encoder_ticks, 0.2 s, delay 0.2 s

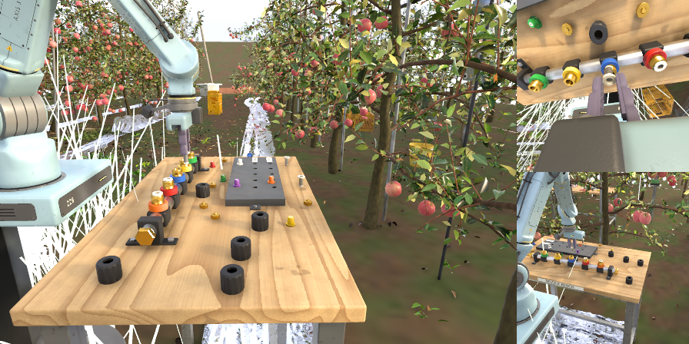R joints 30 27 33 122 -36 43 9, 473 -28 976, 1 0 -100, -1 -100 0, 17. Torso joints 546. Camera 638 -800 1155, 1 95 -30, 100 -1 0
2387,2357,2421,3433,1643,2539,2155,17,546

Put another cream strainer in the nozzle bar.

2396,2337,2419,3486,1653,2499,2168,10,546
